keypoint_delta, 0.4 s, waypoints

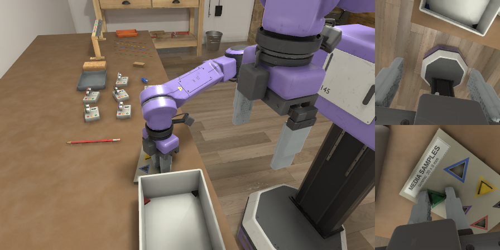R -63 495 446, -1 100 -1, -70 0 71, 24. L 115 221 263, 0 100 0, -35 0 94, 94. Camera 520, 1 61 79, 100 -2 0

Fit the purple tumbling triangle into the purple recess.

R497482507500500501499500500 L500500500
